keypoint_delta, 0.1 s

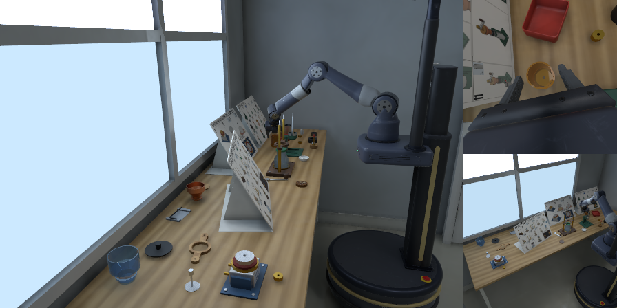R 251 569 2068, 10 81 58, 99 -1 -15, 75. Base. Camera 1420, -1 31 95, 100 4 0

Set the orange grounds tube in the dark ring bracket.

R500508502 B500500500
